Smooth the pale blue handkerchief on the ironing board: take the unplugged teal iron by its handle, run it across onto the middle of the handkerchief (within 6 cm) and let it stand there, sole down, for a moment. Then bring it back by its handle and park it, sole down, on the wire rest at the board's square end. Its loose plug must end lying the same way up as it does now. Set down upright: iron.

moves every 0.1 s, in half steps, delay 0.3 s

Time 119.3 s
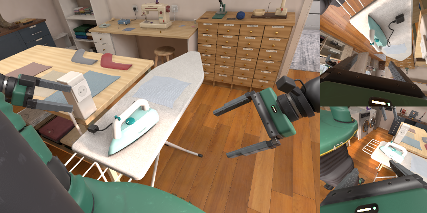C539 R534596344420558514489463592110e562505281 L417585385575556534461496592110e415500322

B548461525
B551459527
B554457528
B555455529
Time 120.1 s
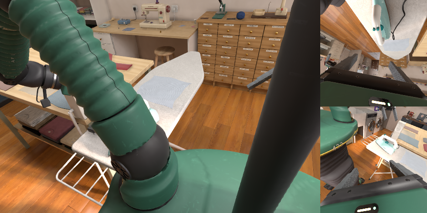C539 R570596375419558501475464590110e608505318 L449585397569556545447496585110e456500334

B552458527
B550459526
B547462525
B544464523
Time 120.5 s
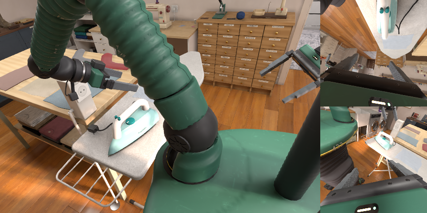C539 R588596394419558494467464587110e630505340 L465585406565556551440496580110e477500344

B540468520
B535471518
B530475516
B525479514
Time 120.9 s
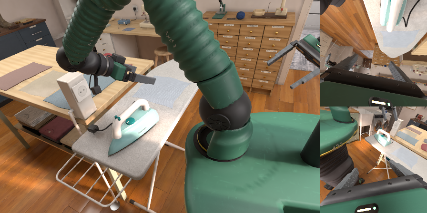C539 R601596411419558488461464585110e647505360 L478585414561557556435496576110e494500353

B520483511
B515488508
B509493504
hold
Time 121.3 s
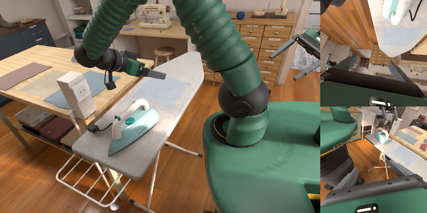C539 R609596421420558485458464583110e656505372 L485585419558557558432496573110e504500359

hold
L493500493500500500500
L491504494493496507500
L488510492487494517500
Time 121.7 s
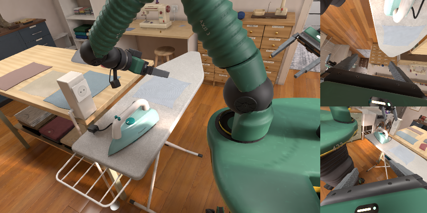C539 R610596423420558484457463583110e658505375 L486585420558557559431496572110e506500360

L483514487480490526500
L478518482474488533500
L471522475469486540500
L467524474467484543500
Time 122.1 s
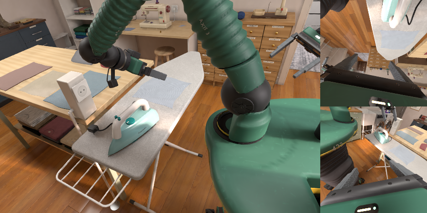C539 R609596423420558484457464583110e658505375 L483588419549567556429494570110e511497360

L462522473467484543500
L462522473467484543500
L467518476467484543500
L471514477465484543500
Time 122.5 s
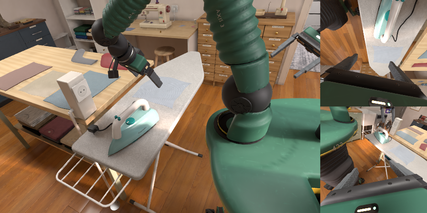C539 R609596423420558484457464583110e658505375 L476594414521588542424488564110e523493357

L471512477465484543500
L474510479466484545500
L476510478468484545500
L474510480469484542500
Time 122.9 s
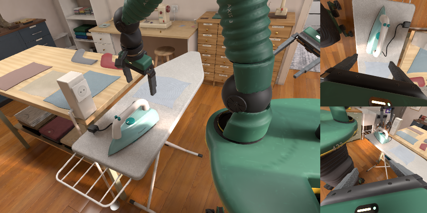C539 R609596423420558484457464583110e658505375 L469598409489597519422479558110e531491356

L465524478477488531500
L461540477487492519500
L466546480
L477542486496500503500
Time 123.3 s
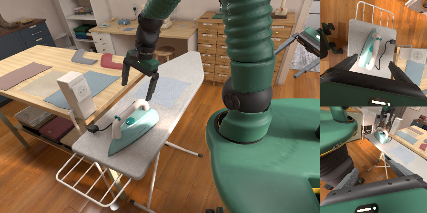C539 R610596423420558484457463583110e658505375 L463601405461592497423469556110e531491361

L490524490
L499506494
hold
hold
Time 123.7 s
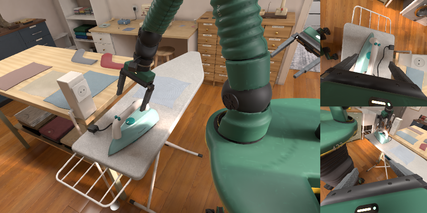C539 R609596423420558484457464583110e658505375 L457610403459591494423469556110e527494368

hold
hold
L501494496
hold
L503494495
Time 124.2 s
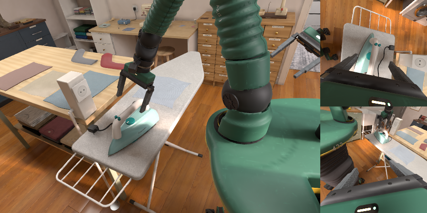C539 R609596423420558484457464583110e658505375 L458610403458591494423468556110e527494368

hold
hold
L493514497500500500480
L483532495
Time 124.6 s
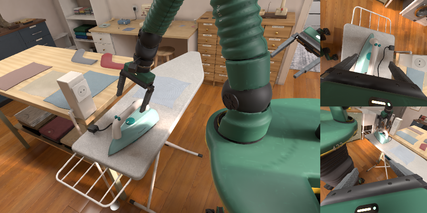C539 R609596423420558484457464583110e658505375 L458610403458591494423468556110e527494367

L478544494
L477546496502500500472
L477544496
L478540494e471524532
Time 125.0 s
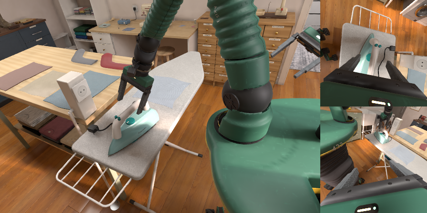C539 R609596423420558484457463583110e658505375 L455616402459591494423469556090e524496372

L485532495e476520525
L489522496e483516519
L495510497e494510511
Le499504504
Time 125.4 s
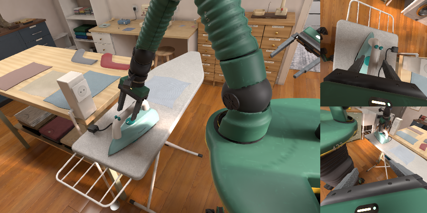C539 R609596423420558484457464583110e658505375 L450625401459591494423469555062e518501379

hold
L502494498500500500460
L502496498500500500460
L502496498500500502460
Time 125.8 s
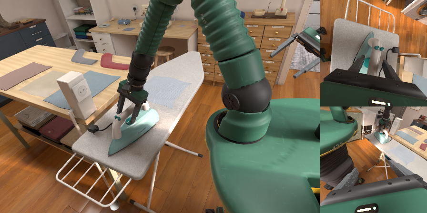C539 R609596423420558484457464583110e658505375 L449627401459591495423468555062e517502380

L502496498500500502460
L502496498500500500468
hold
hold
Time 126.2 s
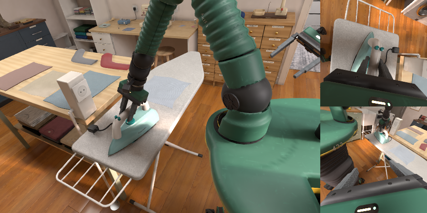C539 R609596423420558484457464583110e658505375 L449627401458591495423468555029e518502380

hold
L509488515
L517482535
L525482567500502500500
L529484588
L535480599504504501500e508516531
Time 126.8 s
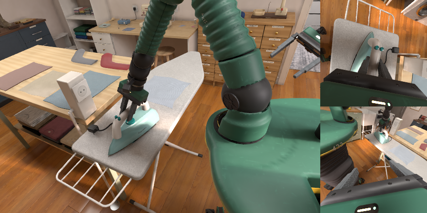C539 R609596423420558484457464583110e658505375 L450627403459591494423469555029e518502381

L538480603504504501500e504520532
L537484601504504501500e505524536
L537488601504504501500e504530542
L538488603e504534542
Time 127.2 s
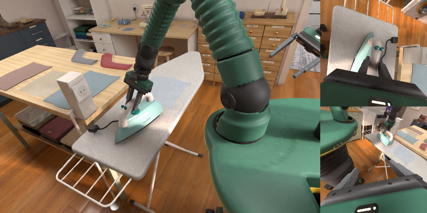C539 R609596424420558484457464583110e658505375 L456625422459591493423470556029e520506388

L538488603504504501500
L541490600
L541488598504504501500
L545490597
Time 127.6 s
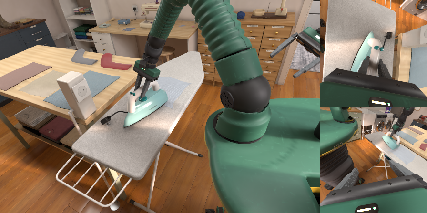C539 R609596423420558484457464583110e658505375 L463625444458591493424469557029e521513397

L545492597
L541494588504504501500
L537496578
L533498569
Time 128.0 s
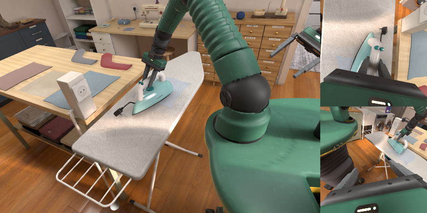C539 R609596423420558484457464583110e658505375 L471625465458591493424469558029e524524407

L533500565
L532510561
L525520556
L514528544
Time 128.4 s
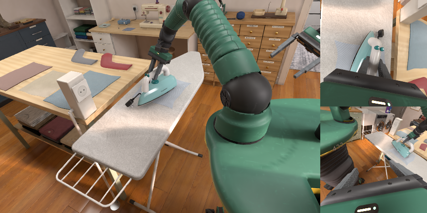C539 R609595422420558484457463582110e658505375 L477623478457590493425468558029e527534414

hold
hold
L501530514
L500526512
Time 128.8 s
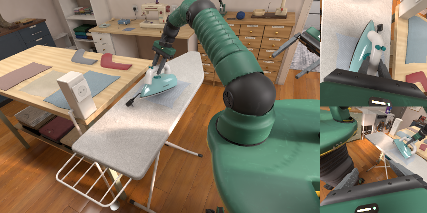C539 R610595422420558484457463582110e658505375 L480622485456590495426467559029e528540417

L501504506e493488495
L502482500502500500500e498468488
L502482500508502499500
L502486500515506495500
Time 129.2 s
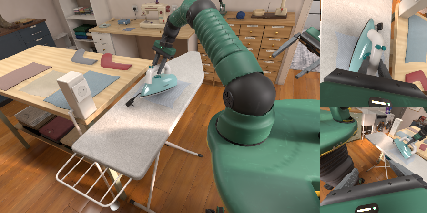C539 R610595422420558484457463582110e658505375 L481622485457590496426467559029e527538416

L504492497521508494500
L504494497525508493500
L506494499525508493500
L506494501521506494500
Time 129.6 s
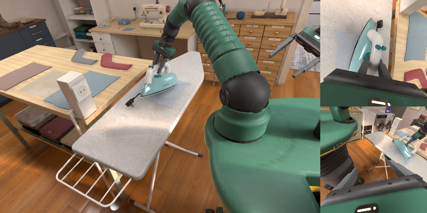C539 R609596424420558484457464583110e658505375 L481622487459591504427464558029e527528411

L509496504513504495500
L509498506506502497500
L510502508
L509502506
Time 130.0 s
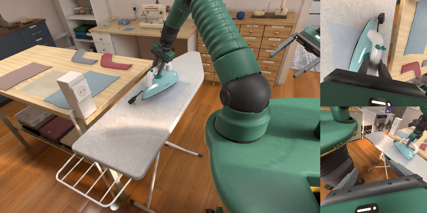C539 R609596424420558484457464583110e658504375 L481624488464591523428458554029e525522406

L509502502
L506500497
L505498495
hold
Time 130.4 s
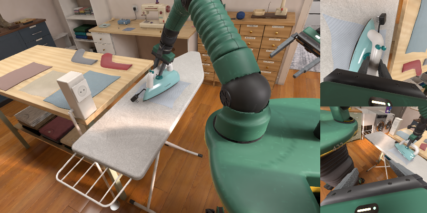C539 R609596424420558484457464583110e658504375 L482627490465591524427458555029e525524408

hold
L504498497500500502540
L502494498498500502540
L500494492489496504540
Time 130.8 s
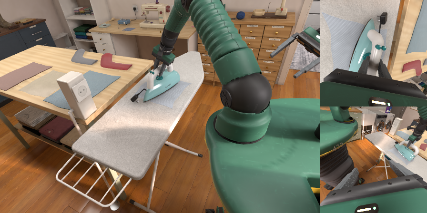C539 R609596423420558484457464583110e658505375 L482627490466591525427458554029e525525408

L498496488479492506527
L498500488471490508500
L500498488471490508500
L500496488473490507500
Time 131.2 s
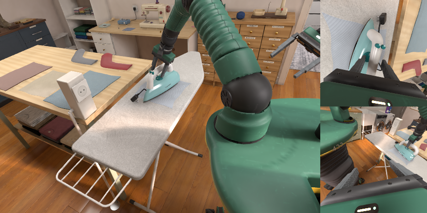C539 R609596423420558484457463583110e658505375 L482626490464591520427459555070e526528410

L500494490479492506500
L500496492
L501496494496498501500
L501496496
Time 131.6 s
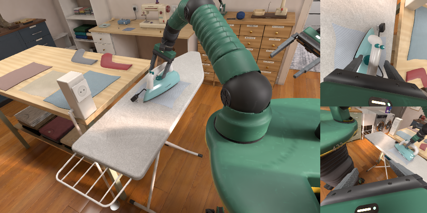C539 R609596423420558484457464583110e658505375 L481626488459591499425467557076e527540417

hold
hold
L502496498500500500460
L502496498500500500460
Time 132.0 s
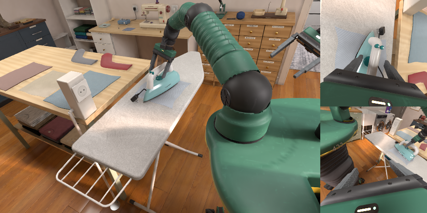C539 R609596423420558484457463583110e658505375 L481626487459591495424469557076e527542417

L501496496500500500460
L501496496500500502460
L502496498500500502460
L502496498500500500470
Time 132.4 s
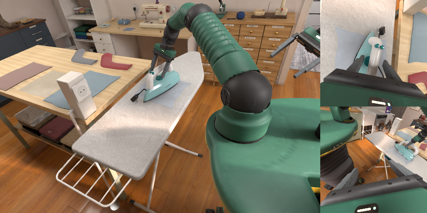C539 R609596423420558484457464583110e658505375 L481627488459591495424469557052e527542417

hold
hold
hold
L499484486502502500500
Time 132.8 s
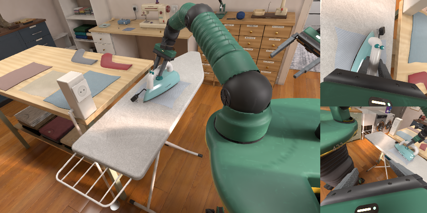C539 R609596423420558484457464583110e658505375 L481627487458591495424469557029e527542418

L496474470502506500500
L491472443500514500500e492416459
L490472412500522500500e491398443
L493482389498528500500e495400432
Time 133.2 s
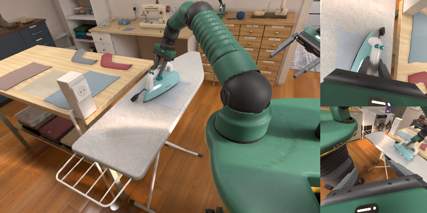C539 R609596424420558484457464583110e658505375 L481626485458591496425468559029e527536415

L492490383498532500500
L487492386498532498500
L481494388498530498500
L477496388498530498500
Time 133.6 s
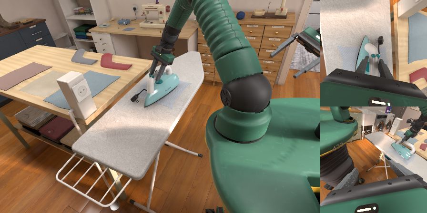C539 R609596423420558484457464583110e658505375 L478622466458590506439467572040e527515401

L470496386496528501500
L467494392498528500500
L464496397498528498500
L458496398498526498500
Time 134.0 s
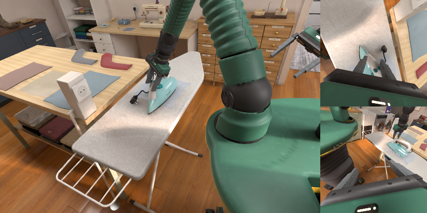C539 R609596423420558484457464583110e658505375 L473622443460590515457467584045e526502386

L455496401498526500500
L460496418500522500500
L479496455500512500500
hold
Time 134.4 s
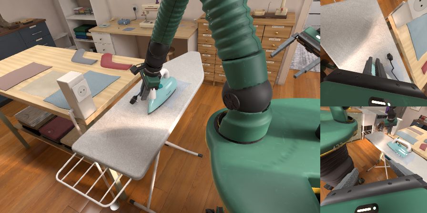C539 R609596423420558484457464583110e658505375 L464621422464591522475468591000e521497372

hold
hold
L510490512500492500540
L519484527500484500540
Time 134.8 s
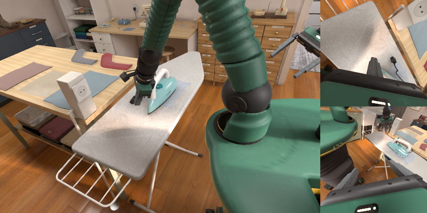C539 R609596423420558484457464583110e658505375 L461621416465591524480468592000e519496367

L529478545500476500540
L536474560500470500540
L540470570500466502540
L542470571500464502540
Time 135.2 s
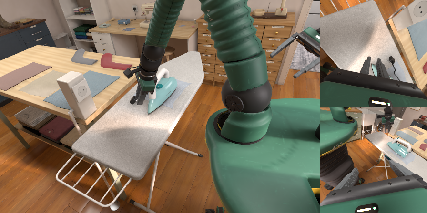C539 R609596423420558484457463583110e658505375 L465619422463591520470468590036e523496371

L542470571500462500540
L544468571500462500531
L544470571500462500500
L544470571500464500500e510532553
